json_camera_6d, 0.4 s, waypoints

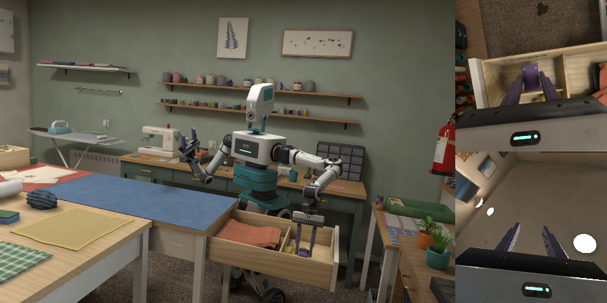R -219 -105 1796, 6 -52 -85, 75 -54 39, 60. L 321 429 1361, -17 98 -12, -94 -13 31, 45. Base. Camera 724, 8 -98 -17
{"right": {"position": [-0.219, -0.105, 1.796], "rotation": [0.657, 0.663, -0.359, 0.751, -0.536, 0.385], "gripper": 0.060}, "left": {"position": [0.321, 0.429, 1.361], "rotation": [-0.287, -0.165, -0.944, -0.943, -0.127, 0.309], "gripper": 0.045}, "base": [0.000, 0.000, 0.000]}

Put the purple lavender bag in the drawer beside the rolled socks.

{"right": {"position": [-0.219, -0.105, 1.796], "rotation": [0.667, 0.658, -0.350, 0.743, -0.545, 0.388], "gripper": 0.060}, "left": {"position": [0.325, 0.488, 1.368], "rotation": [-0.292, -0.168, -0.942, -0.940, -0.130, 0.315], "gripper": 0.042}, "base": [0.000, 0.000, 0.000]}
